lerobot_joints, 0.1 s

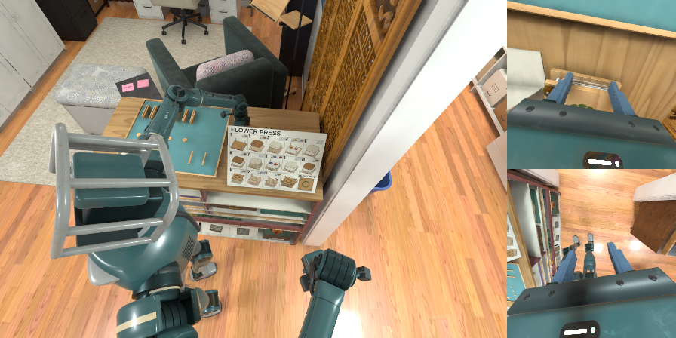R joints 133 51 -112 103 -62 96 49, 420 -244 1243, 0 0 -100, -1 -100 0, 58. L joints 84 70 -113 66 101 -63 -34, 439 557 910, 0 -1 -100, 48 88 -1, 65. Torso joints 497. Base. Camera 242 -283 1952, 16 50 -85, 96 -28 1
{"right_j1.pos": 132.7, "right_j2.pos": 50.6, "right_j3.pos": -112.2, "right_j4.pos": 102.9, "right_j5.pos": -62.1, "right_j6.pos": 95.8, "right_j7.pos": 49.2, "right_grip.pos": 53, "left_j1.pos": 83.8, "left_j2.pos": 69.6, "left_j3.pos": -112.8, "left_j4.pos": 66.2, "left_j5.pos": 100.6, "left_j6.pos": -63.2, "left_j7.pos": -34.4, "left_grip.pos": 59, "t1.pos": 496.7, "forward.pos": 0.0, "left.pos": 0.0, "turn_left.pos": 0.0}

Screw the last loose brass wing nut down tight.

{"right_j1.pos": 132.7, "right_j2.pos": 50.6, "right_j3.pos": -112.2, "right_j4.pos": 102.9, "right_j5.pos": -62.0, "right_j6.pos": 95.8, "right_j7.pos": 49.2, "right_grip.pos": 53, "left_j1.pos": 83.8, "left_j2.pos": 69.6, "left_j3.pos": -112.7, "left_j4.pos": 66.2, "left_j5.pos": 100.7, "left_j6.pos": -63.0, "left_j7.pos": -34.3, "left_grip.pos": 59, "t1.pos": 496.7, "forward.pos": 8.1, "left.pos": -4.3, "turn_left.pos": 0.3}
